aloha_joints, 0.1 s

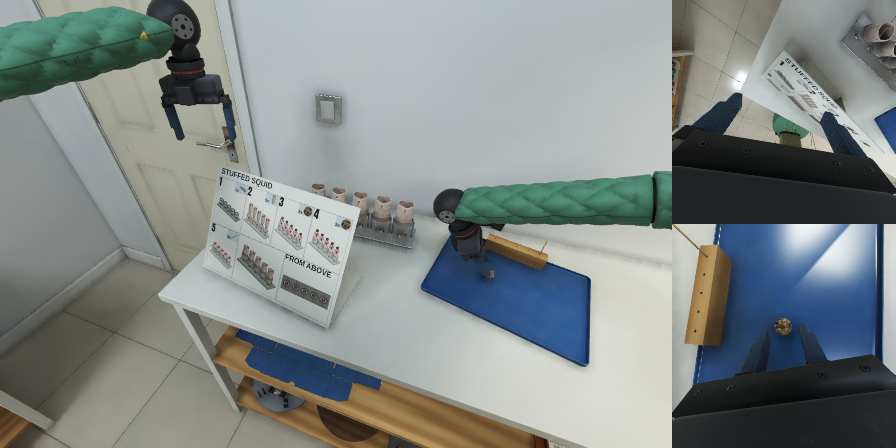R joints 94 50 -117 105 76 -101 -15, 703 -405 50, -19 -57 -80, -95 33 0, 40. L joints 105 51 -93 98 -80 97 -133, 805 299 376, 0 0 -100, 0 -100 0, 110. Torso joints 734. Base. Camera 150 0 644, 77 0 -63, 0 -100 0
[1.834, 0.884, -1.617, 1.702, -1.392, 1.698, -2.316, 1.00, 1.633, 0.878, -2.043, 1.831, 1.318, -1.769, -0.253, 0.37, 0.734, 0.000, 0.000, 0.000]

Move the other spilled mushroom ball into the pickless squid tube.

[1.835, 0.882, -1.618, 1.698, -1.390, 1.700, -2.318, 1.00, 1.631, 0.954, -1.998, 1.865, 1.339, -1.653, -0.294, 0.39, 0.732, 0.000, 0.000, 0.000]
